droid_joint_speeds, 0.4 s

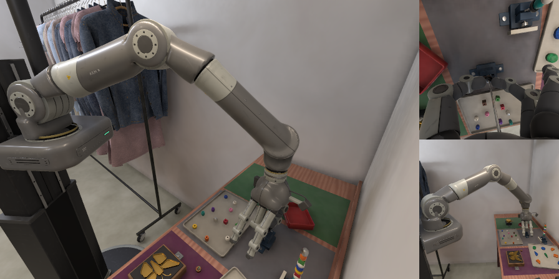R joints 3 63 -5 68 -19 57 121, 737 -108 935, -2 -13 -99, -75 -65 10, 9, tips 0 -18 157, 30 113 166, 0 14 160, -30 113 166. Torso joints 912. Base. Camera 588 -534 1431, -6 90 -42, 100 6 0

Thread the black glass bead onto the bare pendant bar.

[0.00, 0.01, 0.00, 0.00, 0.00, 0.00, 0.00, 0.89, 0.000, -0.010, 0.002, 0.000, 0.006, -0.005, 0.000, 0.014, 0.001, 0.000, 0.006, -0.005, 0.000, 0.000, 0.000, 0.000]
